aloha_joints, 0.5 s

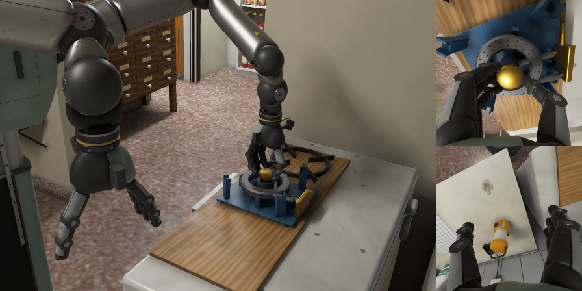R joints 122 0 -118 79 -69 37 77, 564 18 1117, 0 0 -100, 0 100 0, 126, tips 0 -75 145, 23 74 147, 0 74 147, -23 74 147. L joints -24 110 -4 99 -58 12 -78, 401 579 947, 0 1 -100, 100 -8 0, 44, tips 0 33 145, 23 -22 146, 0 -29 147, -23 -18 145. Torso joints 788. Base. Camera 1086 -236 1542, -66 61 -44, 67 74 2
[-0.419, 1.913, -0.072, 1.733, -1.019, 0.218, -1.363, 0.35, 0.000, 0.033, 0.145, 0.023, -0.022, 0.146, 0.000, -0.029, 0.147, -0.023, -0.018, 0.145, 2.134, 0.006, -2.066, 1.373, -1.204, 0.645, 1.346, 1.00, 0.000, -0.075, 0.145, 0.023, 0.074, 0.147, 0.000, 0.074, 0.147, -0.023, 0.074, 0.147, 0.788, 0.000, 0.000, 0.000]

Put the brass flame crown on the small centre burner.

[-0.467, 1.908, -0.051, 1.723, -0.995, 0.208, -1.362, 0.23, 0.000, 0.019, 0.142, 0.023, -0.014, 0.144, 0.000, -0.014, 0.143, -0.023, -0.017, 0.145, 2.134, 0.006, -2.066, 1.374, -1.204, 0.645, 1.346, 1.00, 0.000, -0.075, 0.145, 0.023, 0.074, 0.147, 0.000, 0.074, 0.147, -0.023, 0.074, 0.147, 0.788, 0.000, 0.000, 0.000]
